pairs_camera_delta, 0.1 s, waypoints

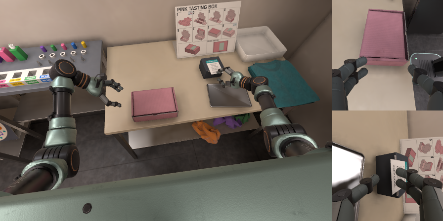R 312 -201 874, -50 -38 78, -9 -87 -49, 30, tips 0 -24 145, 12 23 147, -12 23 147. L -225 -66 711, 64 31 70, 13 86 -50, 74, tips 0 46 146, 12 -45 146, -12 -45 147. Base. Camera 747, 0 -49 -87

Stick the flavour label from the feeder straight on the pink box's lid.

R: position x=-6 y=-22 z=+17 rotation rx=-0.1 ry=+0.1 rz=+0.0 grip=-1 thumb thumb_x=+0 thumb_y=+0 thumb_z=+0 index index_x=+0 index_y=+0 index_z=+0 middle middle_x=+0 middle_y=+0 middle_z=+0 | L: position x=+0 y=+0 z=+0 rotation rx=+0.3 ry=+0.0 rz=+0.0 grip=+1 thumb thumb_x=+0 thumb_y=+0 thumb_z=+0 index index_x=+0 index_y=+0 index_z=+0 middle middle_x=+0 middle_y=+0 middle_z=+0 | base forward=+0 left=+0 turn_left=+0.0
